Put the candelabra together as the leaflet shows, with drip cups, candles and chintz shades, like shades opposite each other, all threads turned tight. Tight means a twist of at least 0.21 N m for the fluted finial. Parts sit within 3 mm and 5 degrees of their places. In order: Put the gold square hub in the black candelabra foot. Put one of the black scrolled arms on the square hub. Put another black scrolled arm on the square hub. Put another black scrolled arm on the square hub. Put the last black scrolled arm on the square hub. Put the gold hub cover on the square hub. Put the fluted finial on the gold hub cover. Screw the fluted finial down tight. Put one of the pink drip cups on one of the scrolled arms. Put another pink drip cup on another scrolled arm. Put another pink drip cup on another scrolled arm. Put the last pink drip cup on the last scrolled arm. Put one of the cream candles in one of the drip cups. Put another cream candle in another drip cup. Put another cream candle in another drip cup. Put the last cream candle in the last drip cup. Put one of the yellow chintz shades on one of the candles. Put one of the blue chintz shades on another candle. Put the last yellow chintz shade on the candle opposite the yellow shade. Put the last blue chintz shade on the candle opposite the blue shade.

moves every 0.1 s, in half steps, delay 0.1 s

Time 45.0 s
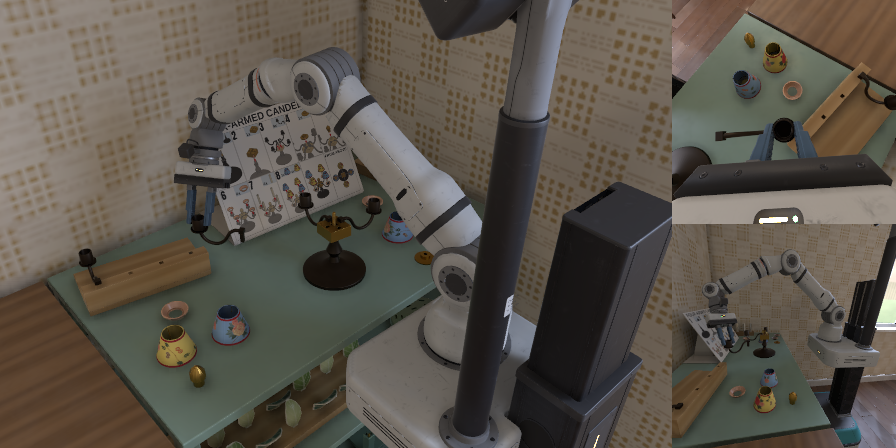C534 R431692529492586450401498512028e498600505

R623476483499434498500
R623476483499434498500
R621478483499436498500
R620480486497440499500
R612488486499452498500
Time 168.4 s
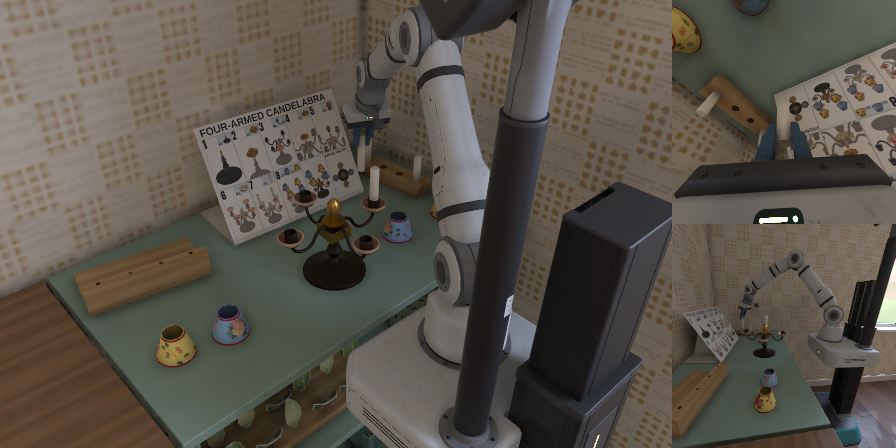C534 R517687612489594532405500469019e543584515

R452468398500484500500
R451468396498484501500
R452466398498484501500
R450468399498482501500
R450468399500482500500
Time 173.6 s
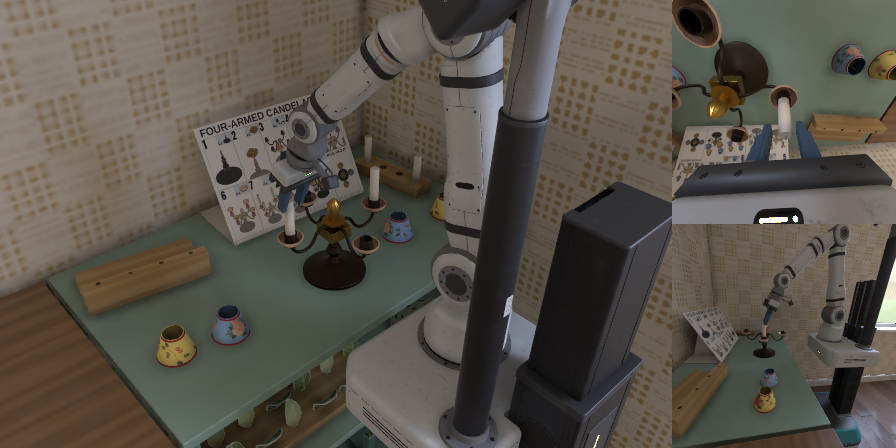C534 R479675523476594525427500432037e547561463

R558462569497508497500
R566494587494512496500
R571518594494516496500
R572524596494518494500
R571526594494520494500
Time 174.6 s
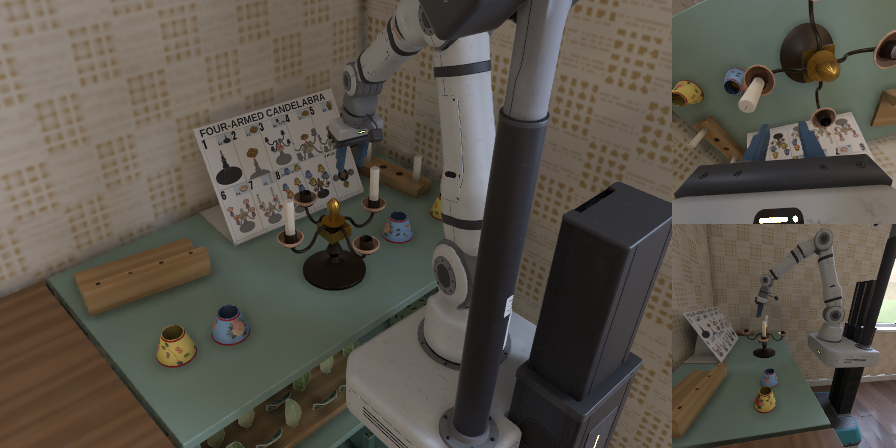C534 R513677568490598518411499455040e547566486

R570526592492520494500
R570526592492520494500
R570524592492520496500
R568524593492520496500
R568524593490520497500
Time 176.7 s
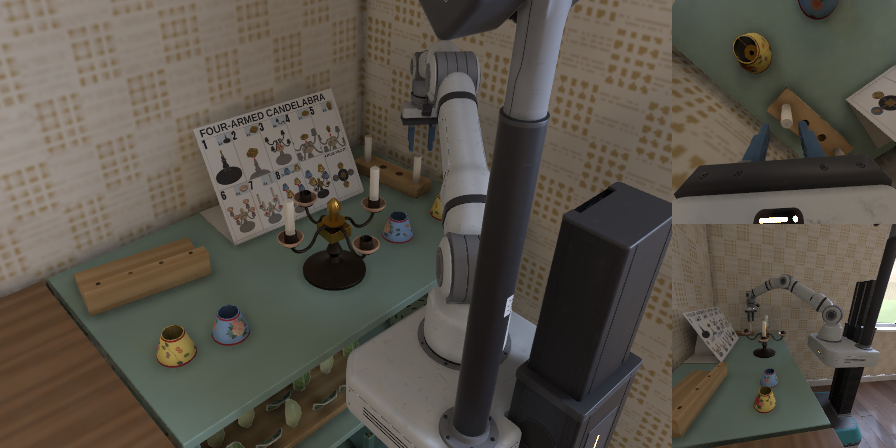C534 R559700631501600500400501494040e559613541

R493550505
R495552504
R497546499
R500532500
R500518500
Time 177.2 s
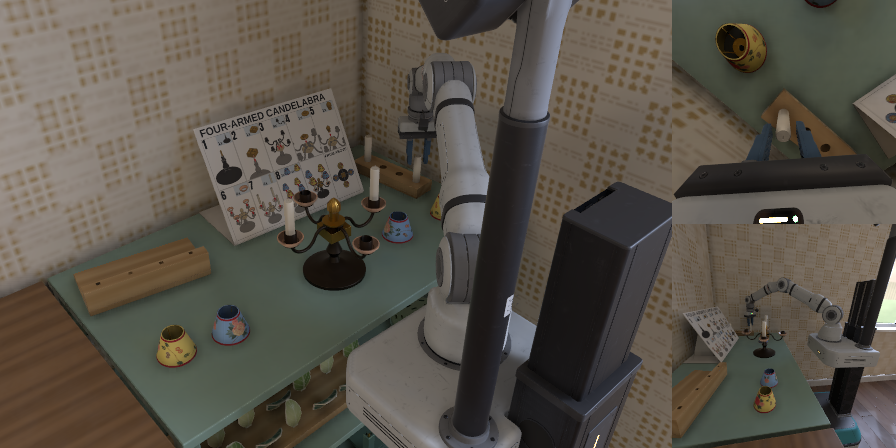C534 R558711631500600499400500494033e559619544

hold
R500498500
R500498500501500502482
hold
hold
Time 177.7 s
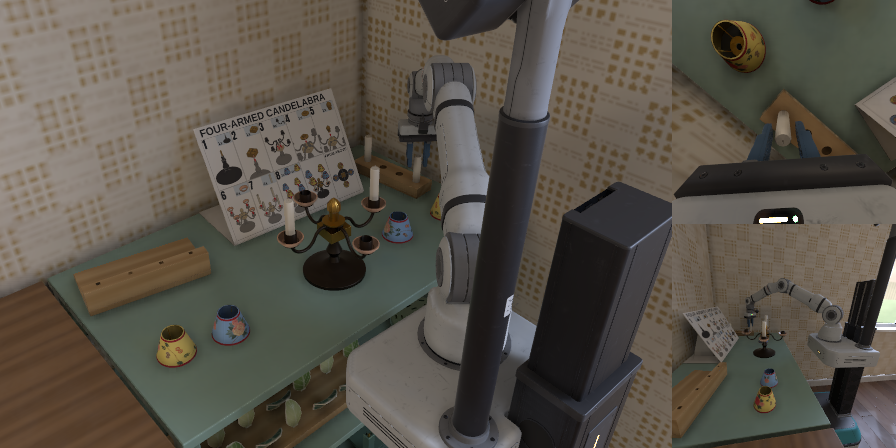C534 R558713631500600499400500494027e559620545

hold
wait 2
R499496498
R500482500
R500466500
R502454499
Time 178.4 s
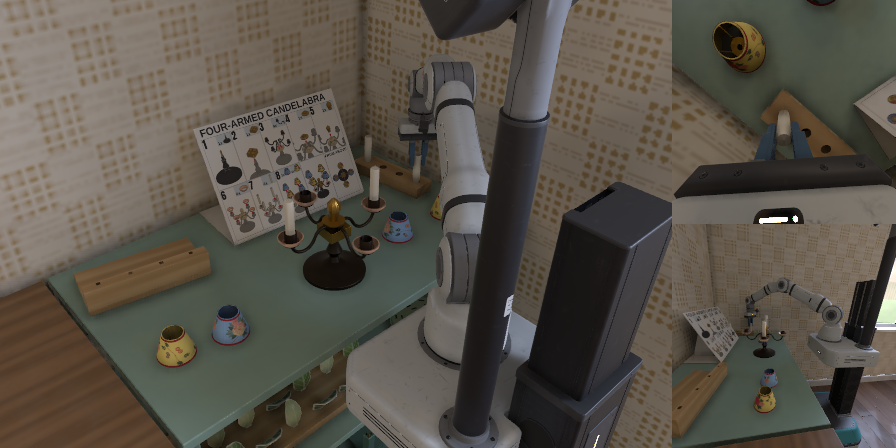C534 R558710631499600500400499494020e559619544

R501446497
R499426498
R499406496
R495394485499496498500
R489394468499494498500
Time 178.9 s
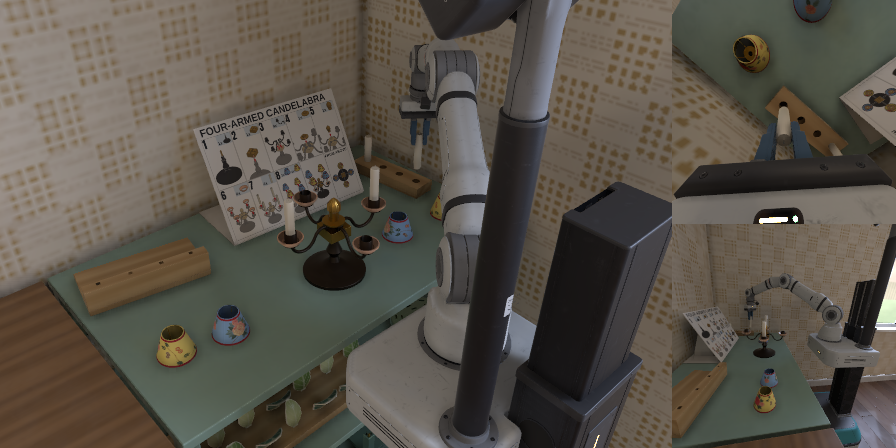C534 R558691630500600500400500494020e559610540

R478404444500490500500
R472420425500490500500
R468438409500488500500
R464452402498486501500
R462458397498486501500
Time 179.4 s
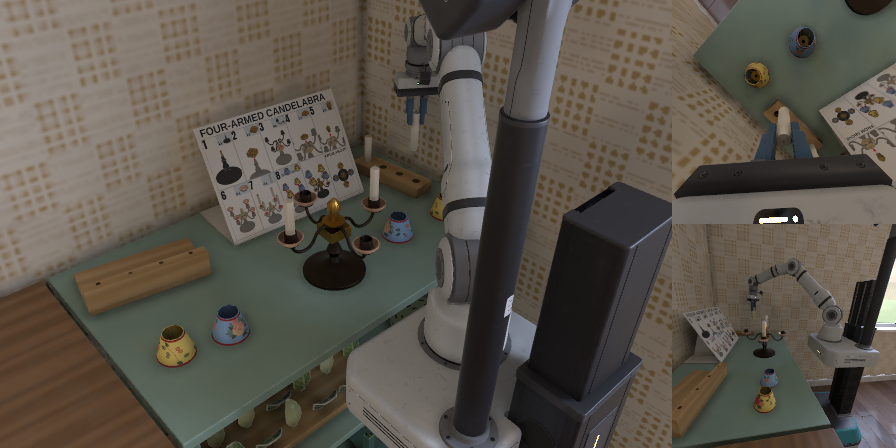C534 R551672612500600500401500484020e556588522

R462460397498486501500
R462458397500486500500
R463460399498486501500
R463460399498486501500
R463460399498486501500
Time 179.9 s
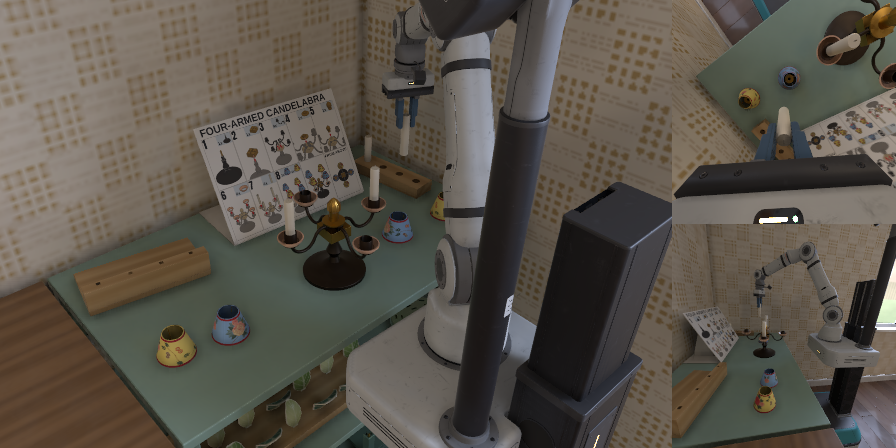C534 R542663588500600500404500473020e554574503

R462458397500486500500
R463458399500486500500
R463460399498486501500
R463460399498486501500
R463460399498486501500
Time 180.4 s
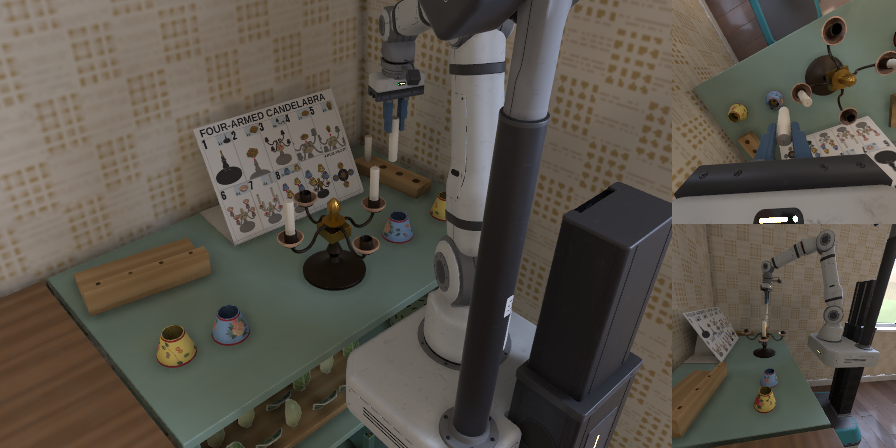C534 R533653563500600500408500462020e554564479

R462458397498486501500
R463458399498486501500
R463460399498486501500
R460464397500486500500
R460474397498486501500
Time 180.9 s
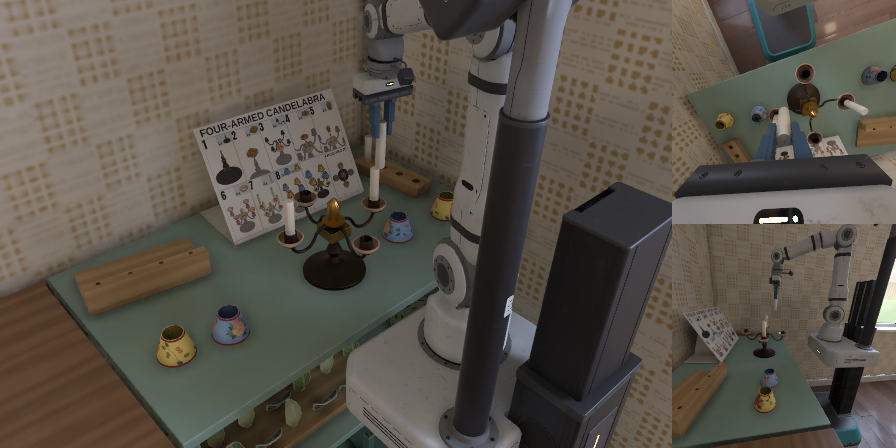C534 R524643537500600500413500451020e558560456

R463506407498486501500
R470544421498486501500
R479582452498488501500
R488600479498492501500
R496606495500494500500
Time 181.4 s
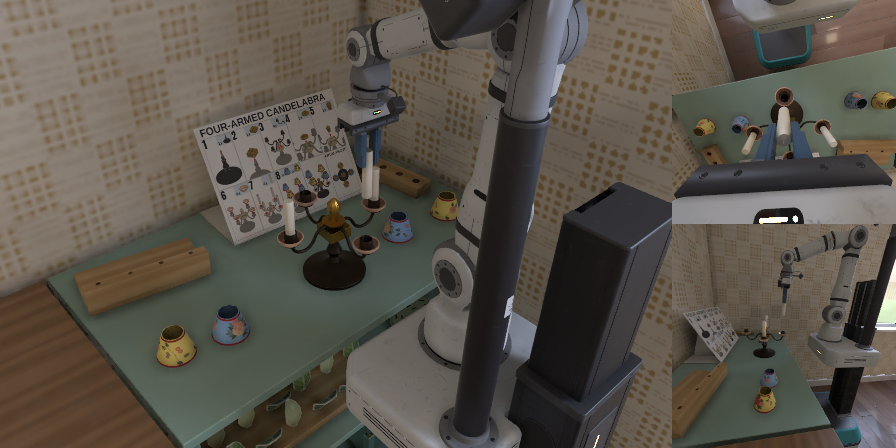C534 R518652518500600499419500441020e565560444

R497598499
R499574498501498502500
R500548500
R501522502
hold
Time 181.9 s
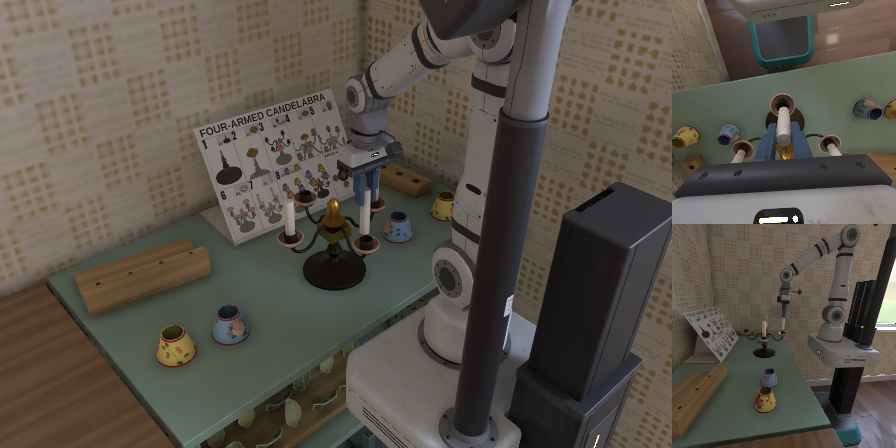C534 R517671518499600499420499439020e560560453

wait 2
R502502499
R504506499
R506508498
R506510498
R504510499
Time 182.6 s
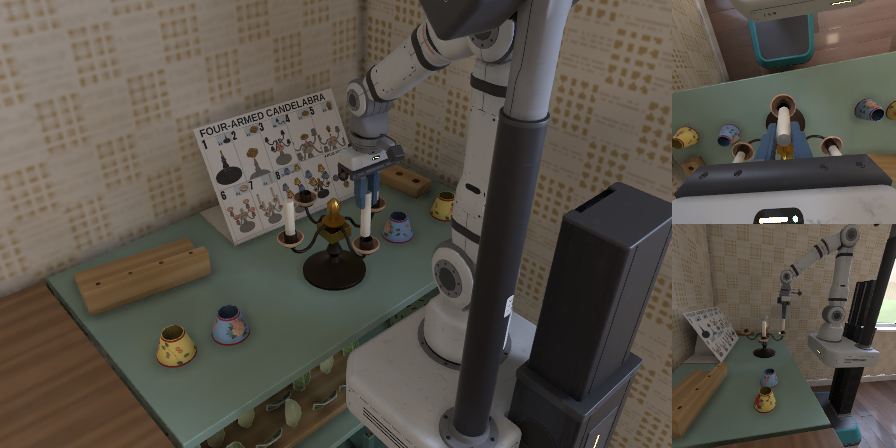C534 R518673518499600499421499439020e559560454

R502512499
R500512500
R500512500
R500510500
R500510500
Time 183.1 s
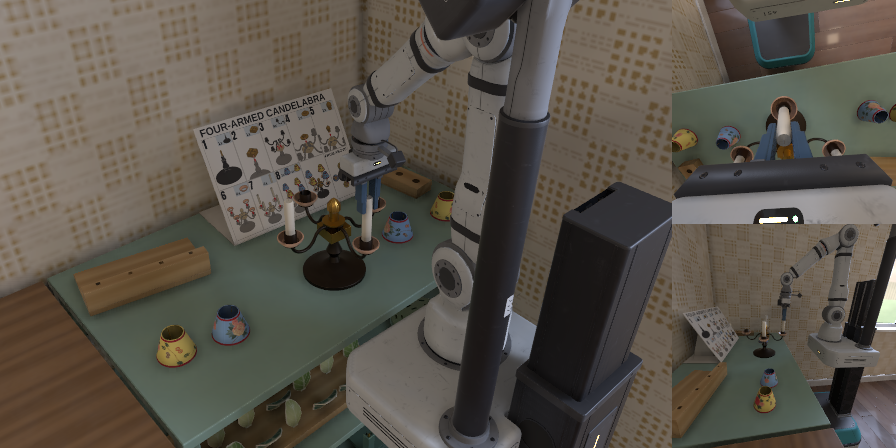C534 R518676517499600499420499439020e558560455

R500510500
R500512500
R500512500
R500512500
R500510500
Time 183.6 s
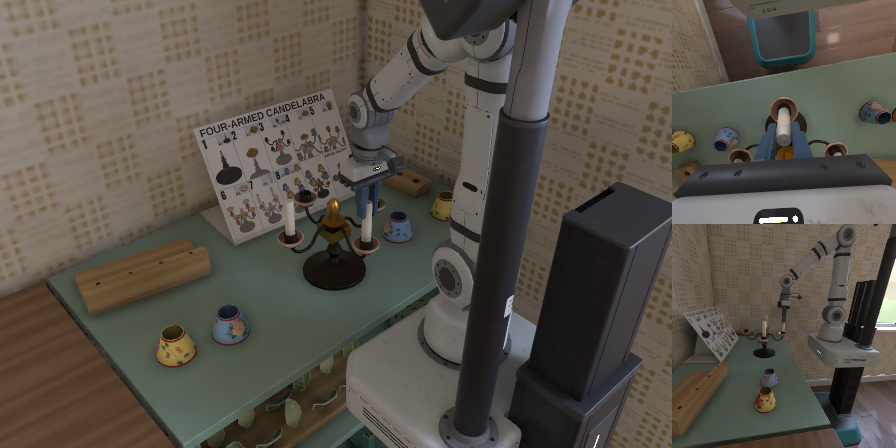C534 R518678517499600499420499439020e557560457

R500510500
R500510500
R500510500
hold
hold
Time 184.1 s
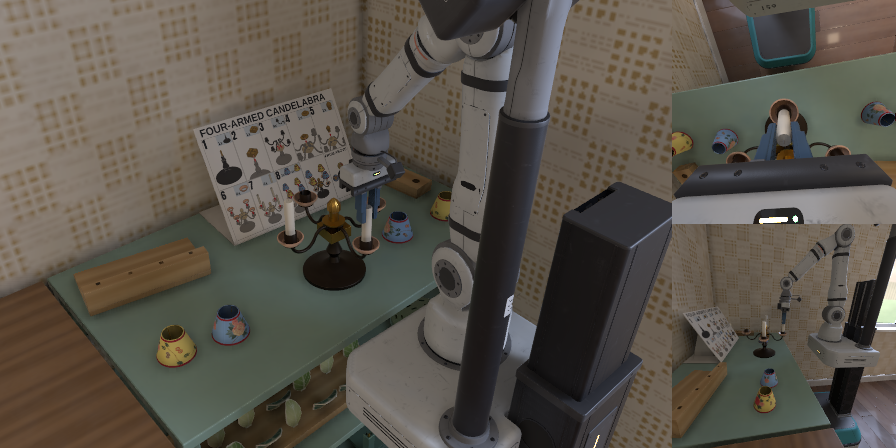C534 R518681517499600499420499439020e556560459

R500500500500500500510
R500500500500500500514
hold
hold
hold
R500496500
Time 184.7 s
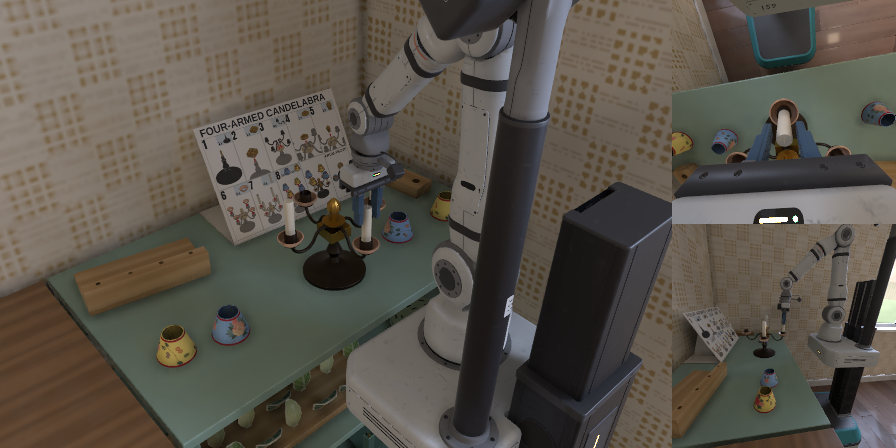C534 R518681517499600499420499439034e556560459

R500474500
R501446504500500500507
R503416514502500499500
R502406531503502501500
R504426566503504503500
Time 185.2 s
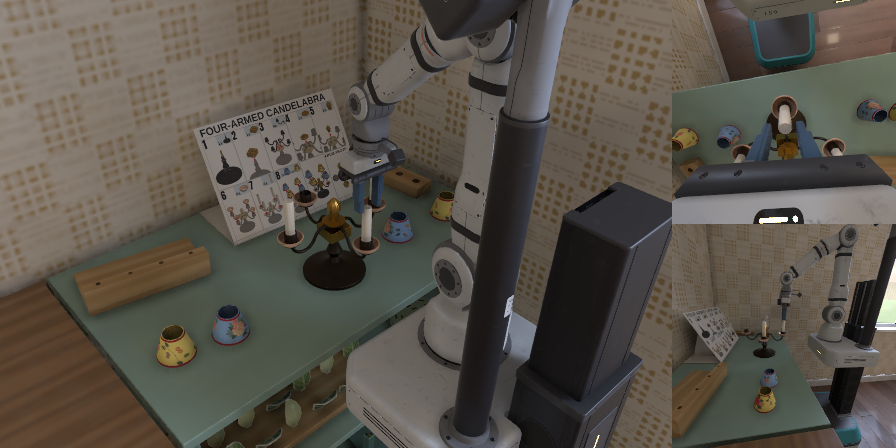C534 R518672518499600500421499439039e559560453

R506458597505506502500
R507494618508508504500
R508512620510510505500
R510522619513512506500
R509524622513512508500
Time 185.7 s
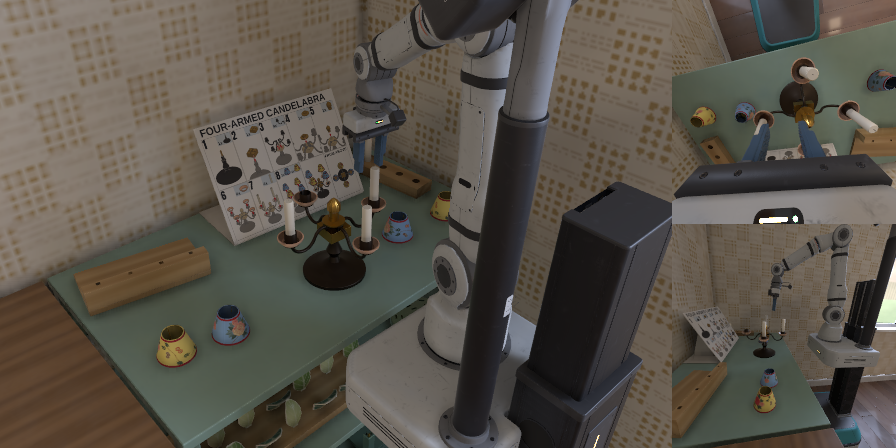C534 R520663541496600505417499444041e555561463

R507526623513512508500
R509524622513512508500
R509524622515514505500
R509524622515514505500
R509524622515512505500
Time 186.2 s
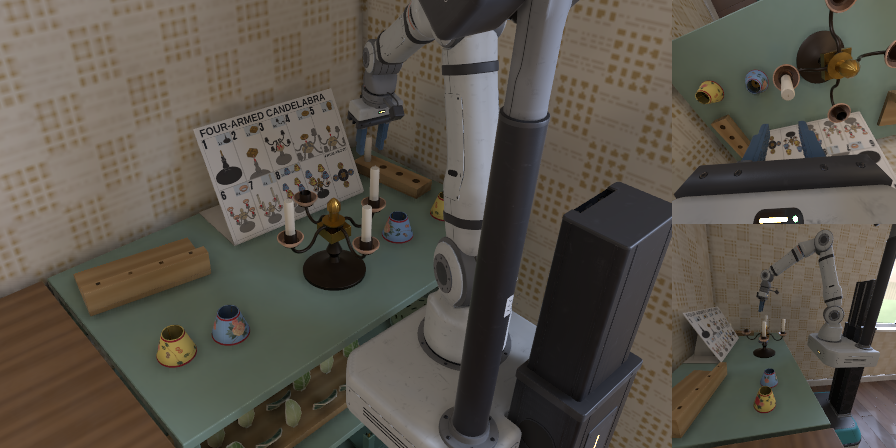C534 R521668571491598516412500453041e550565484

R509524622515512505500
R509524622515512505500
R507524623515512505500
R509524622515512505500
R509524622515514505500
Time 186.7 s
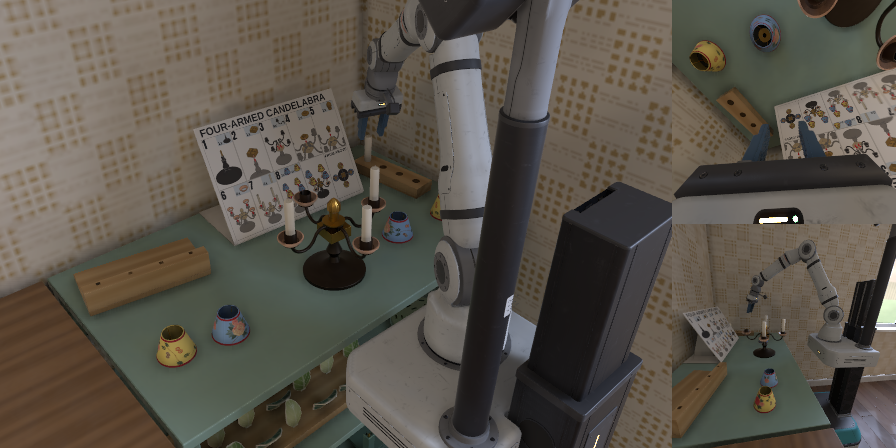C534 R523674601489595528407500462041e548575504

R509524622517514505500
R509522622516512503500
R509524622516512503500
R508528620514512504500
R508542614514512504500
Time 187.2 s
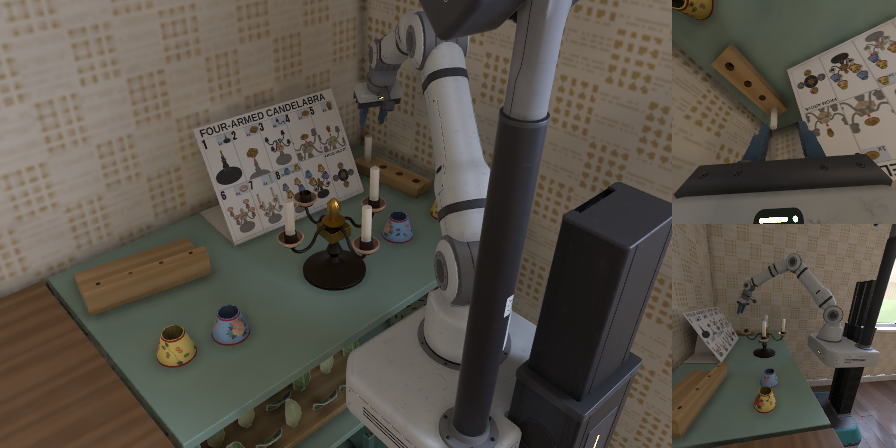C534 R525680635489591541404501474041e547594527

R506558604511510502500
R503576582509506501500
R500584561507504502500
R500574536
R498554518
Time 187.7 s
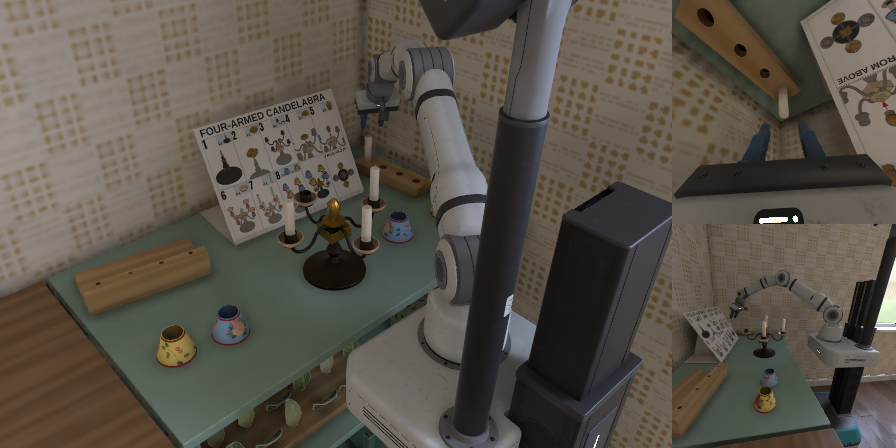C534 R527695655491588547402501479041e546612540

R498528507
hold
R500500500
hold
hold
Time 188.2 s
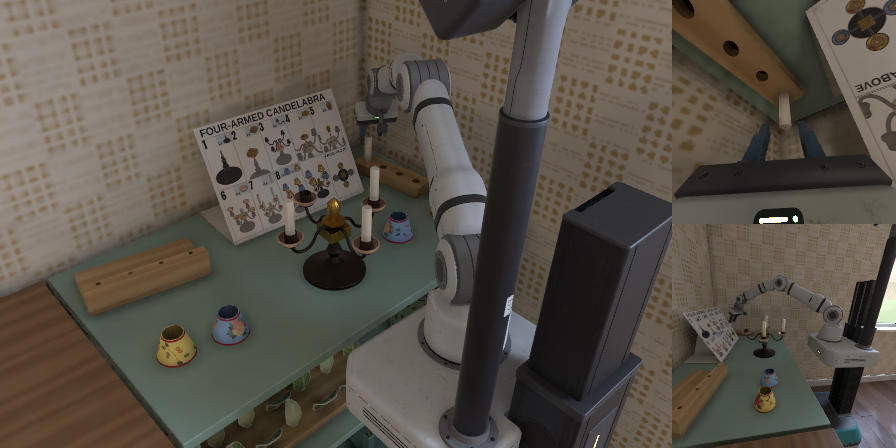C534 R526702657490587548402500480041e545618543

R498512507
R495526515501502502493
R493542523
R492544526
R495538521
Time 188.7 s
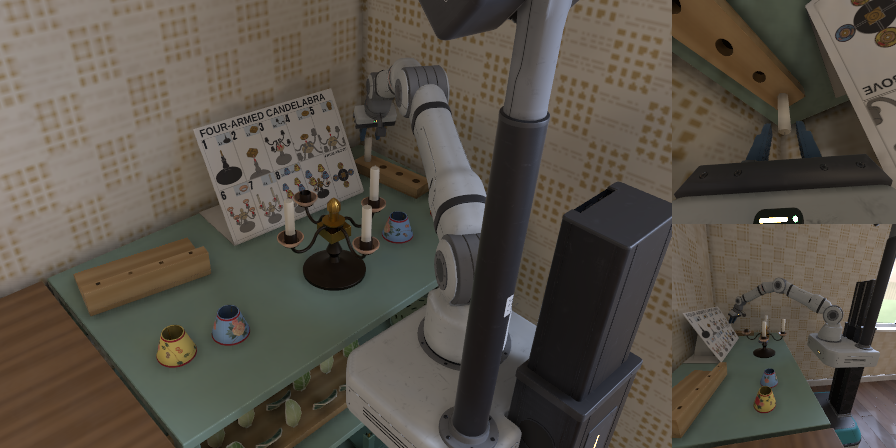C534 R526706660490587549402500481034e545623545

R497528516502500499500
hold
hold
R500500500
R500500500500500500482
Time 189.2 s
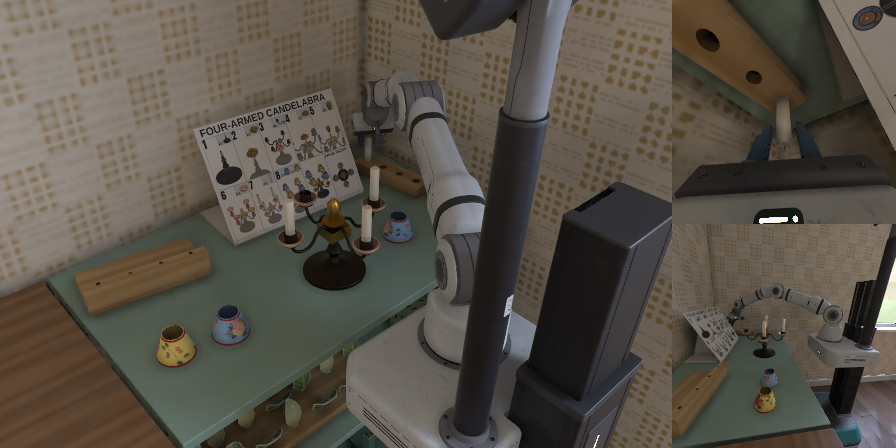C534 R525712663490587549402500481034e544631547

hold
hold
hold
hold
hold
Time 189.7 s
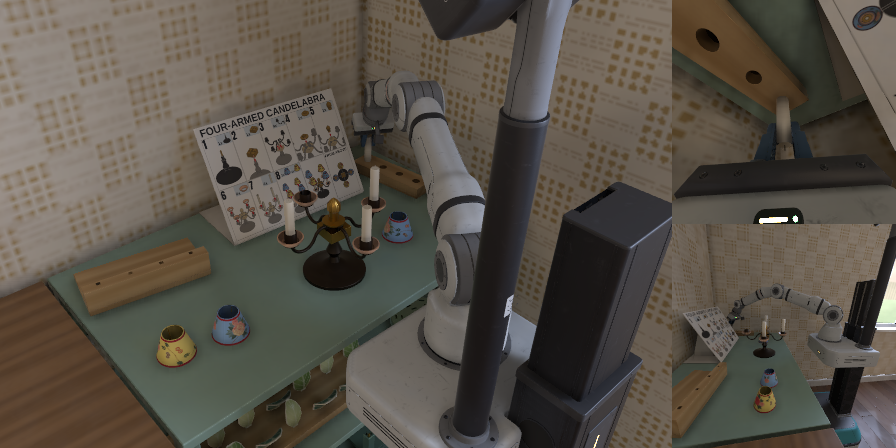C534 R525713663490587549402500481019e544631547

R500498500
R500484500
R500468500
R499452498
R499444498
R499424498500498500500
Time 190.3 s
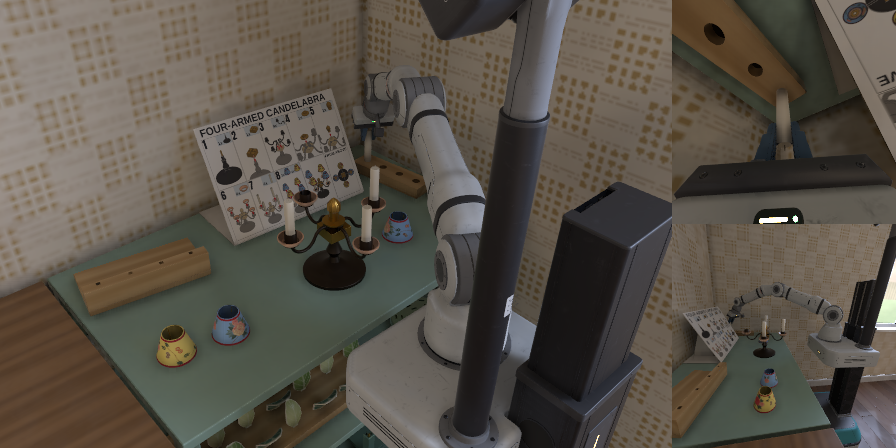C534 R525706663490587549402500481019e544628547

R498406494500496500500
R492392482500492500500
R482398462500490500500
R471418434500486500500
R462440414500482500500
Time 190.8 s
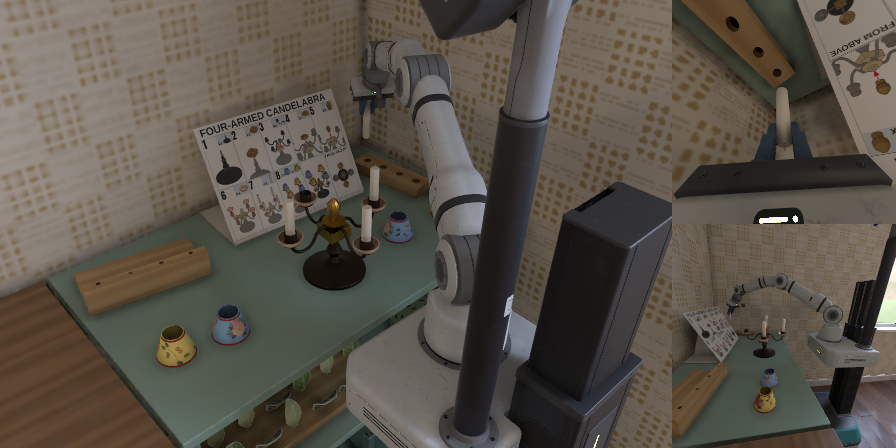C534 R522683658488586549403500475019e545615541

R454462399498480501500
R453476396498480501500
R452484394497480499500
R452486392499480498500
R452486392498480501500
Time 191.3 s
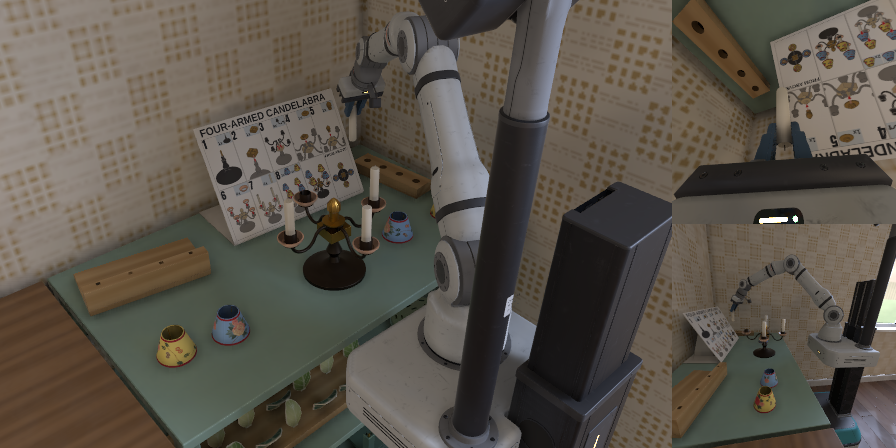C534 R510675630479587546409501458019e543588520

R452486392498480501500
R452484394498480501500
R452484394500480500500
R452484392500480500500
R452484392498480501500
